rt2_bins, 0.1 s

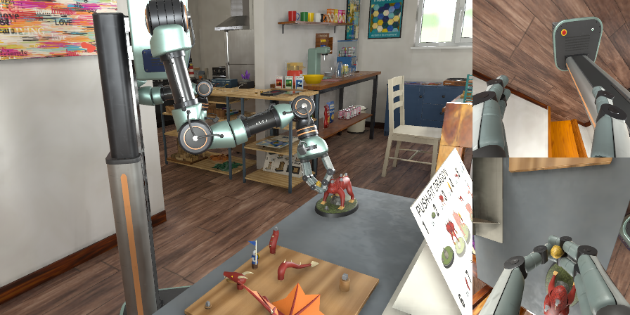R 475 -358 917, 16 -38 -91, -77 52 -36, 0, tips 0 -2 144, 12 3 146, -12 -3 143. L 135 249 917, -23 -1 -97, -15 -99 5, 126, tips 0 75 145, 12 -74 147, -12 -74 147. Base. Camera 97 -1334 1323, 13 95 -29, 99 -14 -3

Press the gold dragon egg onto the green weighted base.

0 128 128 128 128 128 128 255 128 128 128 128 128 128 128 128 128 128 128 128 128 128 128 0 128 128 128 128 128 128 128 128 128 128 128 136
